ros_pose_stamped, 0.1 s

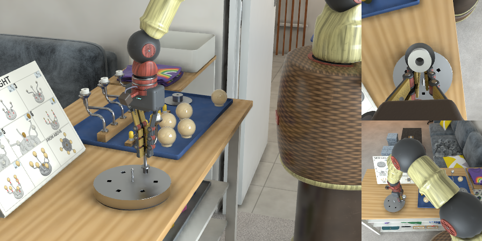R 571 226 955, -1 -1 -100, -87 49 0, 8. Base. Camera 436 1673 1602, 3 -93 -36, -100 -3 0
pose: {position: {x: 0.5708, y: 0.2262, z: 0.9555}, orientation: {x: 0.504, y: -0.864, z: 0.002, w: 0.005}}
gripper: {position: 0.0078}
base: {forward: 0.0000, left: 0.0000, turn_left: 0.000}

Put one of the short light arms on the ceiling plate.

pose: {position: {x: 0.5713, y: 0.2259, z: 0.9446}, orientation: {x: 0.504, y: -0.864, z: 0.002, w: 0.005}}
gripper: {position: 0.0000}
base: {forward: 0.0001, left: 0.0000, turn_left: 0.000}
